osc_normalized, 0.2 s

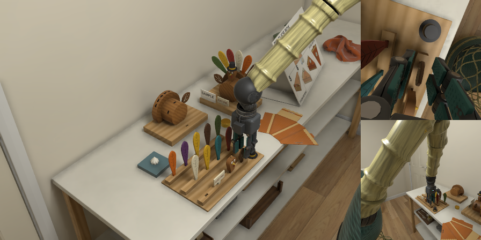R 560 -256 78, 0 1 -100, -98 18 0, 31. Base. Camera 201 707 966, 43 -68 -60, -86 -51 -4

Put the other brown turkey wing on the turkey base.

[-0.002, 0.004, -0.018, 0.000, 0.000, 0.000, 0.45, 0.000, 0.000, 0.000]
